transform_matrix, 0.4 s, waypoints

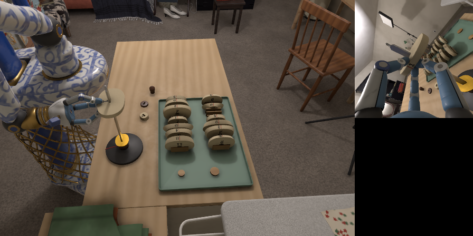R 267 -296 261, 99 16 2, 2 2 -100, 9, tips 0 -19 146, 8 6 143, -7 6 143. Base. Camera 475 -846 803, 5 66 -75, 100 -8 0
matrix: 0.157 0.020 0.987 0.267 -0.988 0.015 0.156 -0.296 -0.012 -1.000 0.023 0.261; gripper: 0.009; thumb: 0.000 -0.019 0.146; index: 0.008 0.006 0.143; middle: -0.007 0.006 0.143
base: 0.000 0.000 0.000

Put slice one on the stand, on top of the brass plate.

matrix: 0.156 0.015 0.988 0.268 -0.988 0.015 0.156 -0.296 -0.012 -1.000 0.017 0.139; gripper: 0.000; thumb: 0.000 0.003 0.134; index: 0.007 -0.007 0.139; middle: -0.006 -0.009 0.138
